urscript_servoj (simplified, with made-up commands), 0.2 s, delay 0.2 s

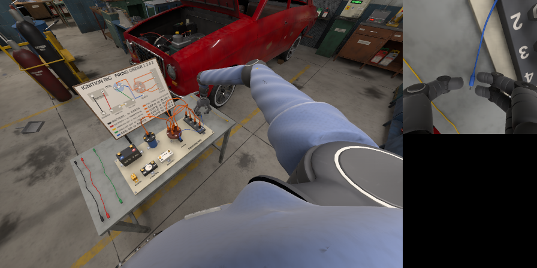R joints 79 33 -111 51 -61 11 33, 939 -433 856, 1 4 -100, 17 98 4, 23, tips 0 -24 159, 15 22 160, -15 21 160. Torso joints 914. Base. Camera 128 -40 1722, 55 -26 -79, -43 -90 0
servoj([1.3721, 0.5682, -1.9436, 0.8867, -1.0619, 0.1904, 0.5687])
rq_move(217)
set_thumb([0.000, -0.024, 0.159])
set_index([0.015, 0.022, 0.160])
set_middle([-0.015, 0.021, 0.160])
set_torso([0.914])
set_base([0.000, 0.000, 0.0000])

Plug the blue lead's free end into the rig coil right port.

servoj([1.3615, 0.5482, -1.9277, 0.8694, -1.0813, 0.1577, 0.6534])
rq_move(216)
set_middle([-0.015, 0.022, 0.160])
set_base([0.000, 0.000, -0.0003])
